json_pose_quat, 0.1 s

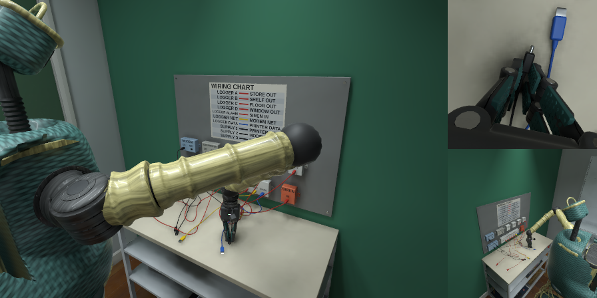R 611 -252 22, -10 -4 -99, -40 92 0, 12. Camera -180 -747 766, 79 52 -34, 54 -84 -2
{"arm": {"position": [0.611, -0.252, 0.022], "rotation": [0.055, 0.203, -0.978, 0.012], "gripper": 0.012}}

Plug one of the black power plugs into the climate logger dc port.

{"arm": {"position": [0.610, -0.251, 0.046], "rotation": [0.056, 0.203, -0.977, 0.011], "gripper": 0.007}}
